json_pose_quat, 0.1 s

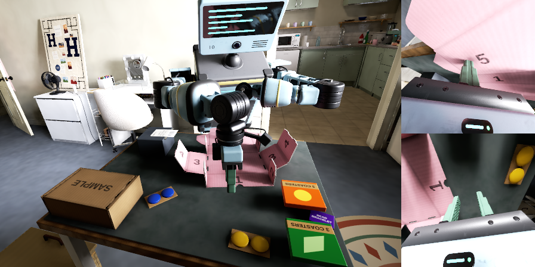R 692 -139 62, 7 -1 -100, 99 -13 7, 39. L 331 -85 26, 19 -50 -84, 83 54 -14, 0. Base. Camera 1116 -242 419, -90 7 -43, 10 99 -6
{"right": {"position": [0.692, -0.139, 0.062], "rotation": [0.028, 0.753, 0.657, 0.024], "gripper": 0.039}, "left": {"position": [0.331, -0.085, 0.026], "rotation": [0.207, 0.442, 0.852, -0.188], "gripper": 0.000}, "base": [0.000, 0.000, 0.000]}

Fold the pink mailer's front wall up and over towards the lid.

{"right": {"position": [0.692, -0.139, 0.050]}, "left": {"position": [0.332, -0.086, 0.018], "rotation": [0.200, 0.442, 0.855, -0.184]}}
